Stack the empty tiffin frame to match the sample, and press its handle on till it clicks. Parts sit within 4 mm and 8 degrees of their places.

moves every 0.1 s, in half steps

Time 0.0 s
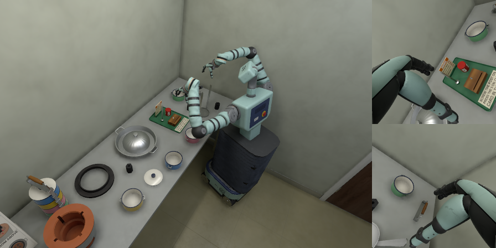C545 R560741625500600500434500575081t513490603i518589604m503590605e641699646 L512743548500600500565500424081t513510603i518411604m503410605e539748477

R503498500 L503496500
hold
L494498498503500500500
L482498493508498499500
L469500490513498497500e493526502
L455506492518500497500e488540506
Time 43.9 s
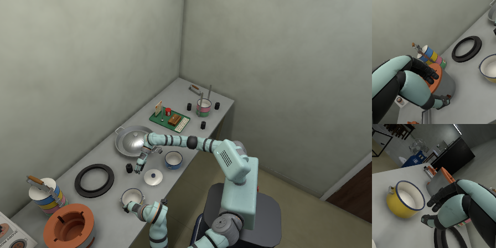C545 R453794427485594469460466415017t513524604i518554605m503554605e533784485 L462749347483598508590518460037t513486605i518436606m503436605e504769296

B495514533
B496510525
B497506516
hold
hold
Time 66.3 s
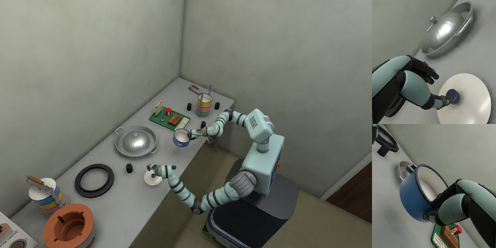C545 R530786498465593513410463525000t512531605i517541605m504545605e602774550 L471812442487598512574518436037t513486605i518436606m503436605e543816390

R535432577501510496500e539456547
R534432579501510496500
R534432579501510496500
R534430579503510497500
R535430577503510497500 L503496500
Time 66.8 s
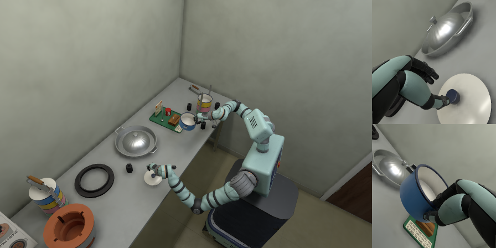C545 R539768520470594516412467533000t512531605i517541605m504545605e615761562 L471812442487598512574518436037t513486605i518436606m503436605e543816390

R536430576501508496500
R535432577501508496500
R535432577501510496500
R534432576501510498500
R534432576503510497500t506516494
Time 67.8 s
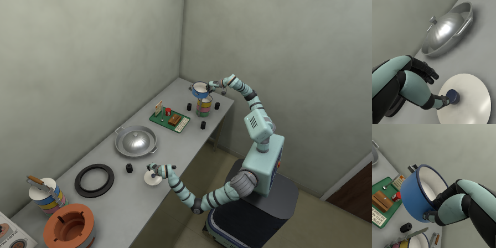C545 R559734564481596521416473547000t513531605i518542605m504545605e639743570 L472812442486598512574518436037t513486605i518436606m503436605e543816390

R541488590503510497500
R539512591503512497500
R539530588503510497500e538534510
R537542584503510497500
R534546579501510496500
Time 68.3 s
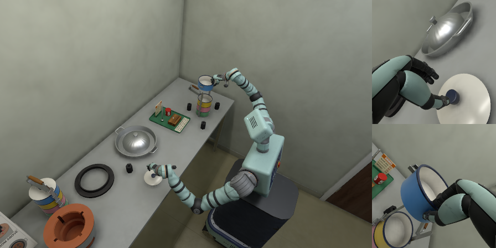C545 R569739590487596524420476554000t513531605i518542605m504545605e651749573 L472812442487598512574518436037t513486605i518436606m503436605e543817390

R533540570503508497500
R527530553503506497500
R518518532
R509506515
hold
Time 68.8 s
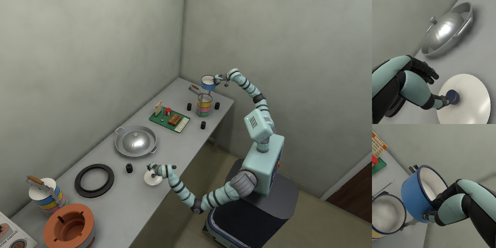C545 R575747603491596525421477557000t514531605i518542605m504545605e658753573 L472812442486598512574518436037t513486605i518436606m503436605e543816390

Rt504517493i500496498m499497499
hold
hold
hold
R501496496
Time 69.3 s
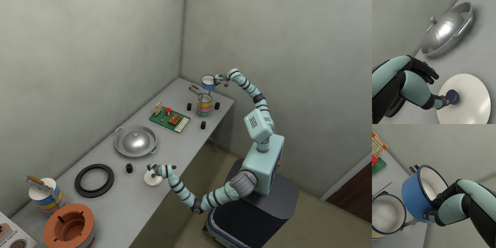C545 R575747603491596525421477558000t514531604i518542605m503545605e658753573 L472812442486598512574518436037t513486605i518436606m503436605e543816390

R499496494
hold
hold
hold
R501500496503496497500
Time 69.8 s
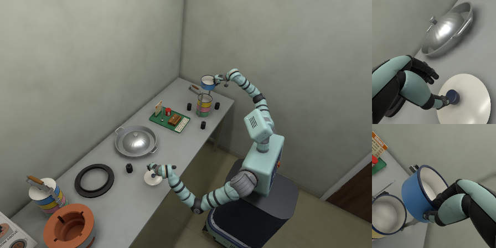C545 R575747603491596525421478557000t514531604i518542605m503545605e658753573 L472812442486598512574518436037t513486605i518436606m503436605e543816390

R498508496503490493500
R500522497503488493500
R501532498502488494500
R501536498
R501532498
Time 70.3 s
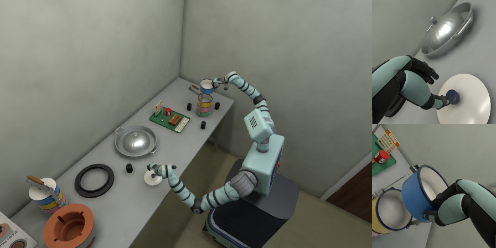C545 R574756603494596526415481550000t514531604i518542605m503545605e659756573 L472812442486598512574518436037t513486605i518436606m503436605e543816390

R503516497
R503502497
hold
hold
R501508498501498498500t503516493
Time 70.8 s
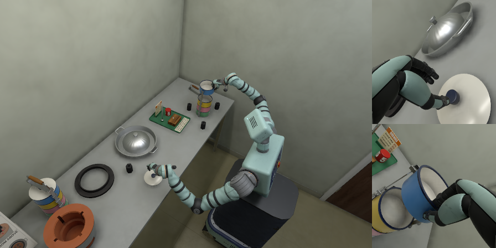C545 R575758603494596526415481550000t514531604i518542605m503545605e661757573 L472812442486598512574518436037t513486605i518436606m503436605e543816390

R502520501
R506518505499500502500
R508514506493500505500e503518500
R506514505488500508500
R504518501487500510500
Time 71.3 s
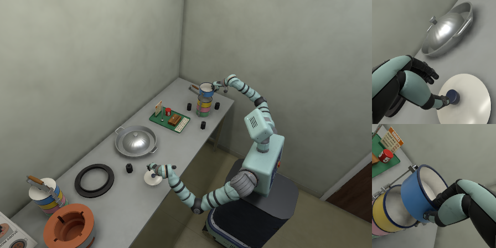C545 R575764604491597520416481550000t513531604i518542605m503545605e663761573 L472812442486598512574518436037t513486605i518436606m503436605e543816390

R503522497489500507500
R501522496493500505500
R501512496
hold
hold
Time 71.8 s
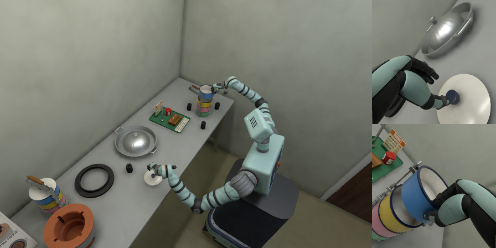C545 R575769604488598516416481551000t513531604i518542606m503545605e665763573 L472812442486598512574518436037t513486605i518436606m503436605e543816390

hold
R501496498
hold
R501496498
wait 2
R501512496499500504500
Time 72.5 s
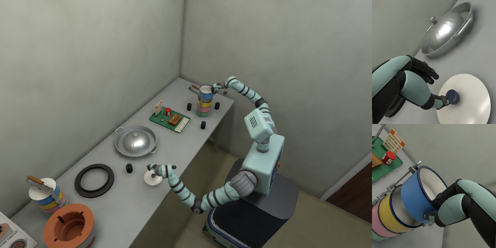C545 R575769604487598516416481551000t513532604i518542606m503545605e665763573 L472812442486598512574518436037t513486605i518436606m503436605e543816390

R501528496499500507500
R503532497501500508500
R503528497
R503522497
R501516496t502512496i499497499
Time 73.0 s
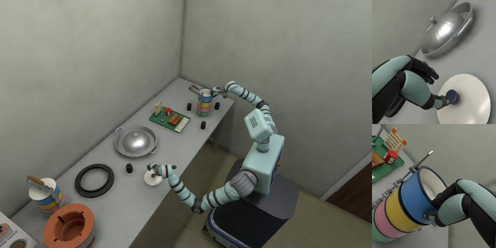C545 R575778604483597516417477551000t513532604i518542606m503545605e669768572 L472812442486598512574518436037t513486605i518436606m503436605e543816390

R501508496t501504499i500499500m500499500
R501502498t500499500i500501500m500501500
Rt500499500m500502500
R501498498t500498500i500502501m500502500
Rt501498500i500503501m500503500
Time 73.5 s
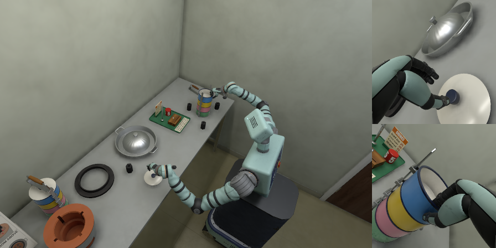C545 R575779604483597516417477551004t513529604i518543606m503547606e669769572 L472812442486598512574518436037t513486605i518436606m503436605e543816390

Rt501495500i500509500m500506500
Rt500492500i500512500m500507500
Rt500495500i500509499
Rt499499500m501503500
Rt500502500 L501498498
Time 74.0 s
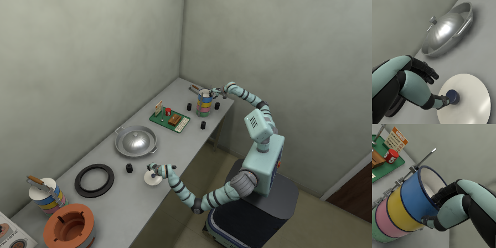C545 R575779604483597516417477551019t513523604i518554605m503554606e669769572 L472812442486598512574518436037t513486605i518436606m503436605e543816390

R501488498 L501506496
R503476497 L501518496498500499500
R503462497i500499500 L501526496
R503454500 L501532496t500496500i500503500m500502500
R503458500499498502500 L501530496t500493500i500506500m500505500
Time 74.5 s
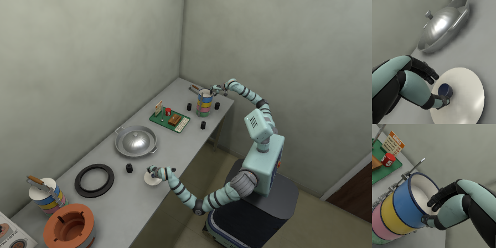C545 R575771604483597516417477551017t513525604i518554605m504554606e668766572 L472819442487599511574517435034t513484605i518437606m503437605e546818389

R503470497 L500522497m500505500
R503482497 L501512498t500494500i500506500m500505500
Lt500494500i500506500m500505500
Lt500499500i500502500m500505500
Lt500500499m500505499
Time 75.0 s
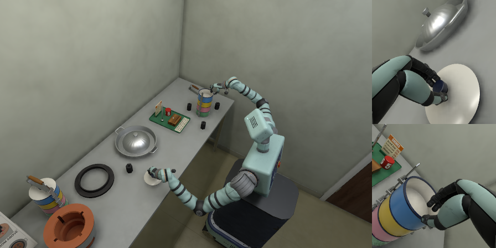C545 R575768604482597515417477550017t513525604i518554605m504554606e667764572 L472822442487599511574517435023t513479605i518443606m503444606e547820389

Lt500495499i500504499m500501500
Lt501489497i500508498m501501499
Lt501483496i500510497m501502499
L501496498t501483495i499511497m500504498
L501486498
L501476498t502484496i499511497
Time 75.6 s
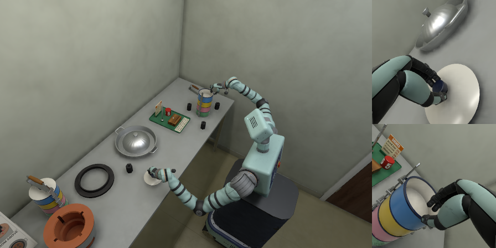C545 R575769604482597515417477550017t513525604i518554605m504554606e667764572 L471821442487599511574517435020t512477605i518444606m503445605e547819389

L501464498
L501454498e483486512
L501458498
L501470498
L501482498
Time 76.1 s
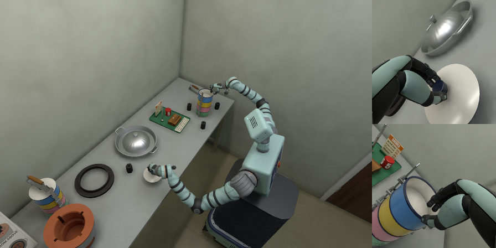C545 R575769604482597515417477550017t513525604i518554605m504554606e667764572 L471812442487599511574517435020t512477605i518444606m503445605e543816390

hold
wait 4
L500498497
hold
hold
R507478503501494498500t500498500i500502500m500501500 L503496497
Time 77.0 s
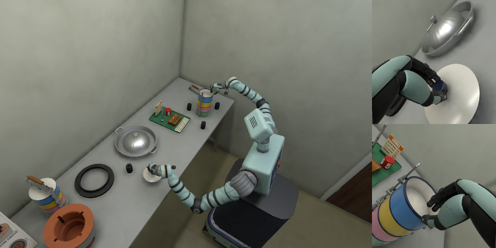C545 R575769604482597515417477550017t513525604i518554605m504554606e667764572 L471812442487599511574517435020t512477605i518444606m503445605e543816390

R517456508499486494500t500493500i500507500m500507500
R524432515499480492500
R529416518499474489500e461466504
R533414519499468489500
R533424519500466487500
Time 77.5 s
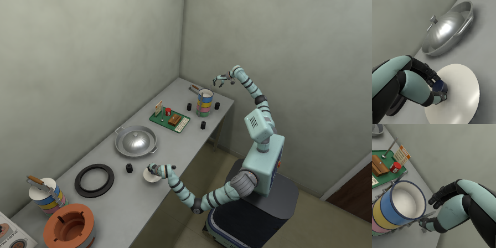C545 R582751608488599511406485531030t513518604i518560605m504561606e662755573 L471812441487599511574517435020t512477605i518444606m503445605e543816390

R532450521499468486500
R530480520499468486500
R529520518499468486500
R526552516499468486500
R526576516500468487500
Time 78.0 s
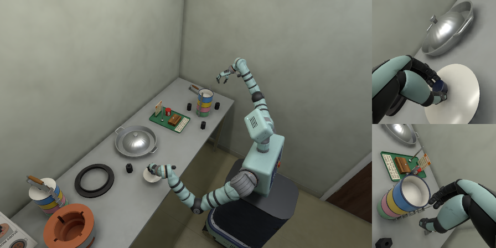C545 R590751614498600506400498499031t513518604i518561605m504561606e655751573 L471812441487599511574517435020t512477605i518444606m503445605e543816390

R524592515500468487500
R523598513499468486500
R523598513499468486500 L501496498
R521592512497470487500
R518584509499472489500
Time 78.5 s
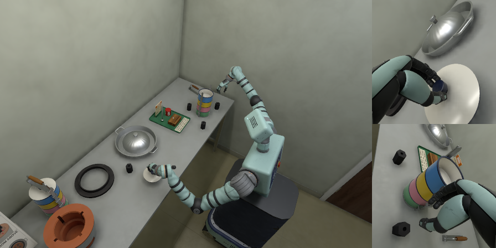C545 R596778619508600506406509469031t513518604i518561605m504561606e654761573 L471812441487599511574517435020t512477605i518444606m503445605e543816390

R515564507500478490500
R512540504501486493500
R506518499500494497500
hold
hold
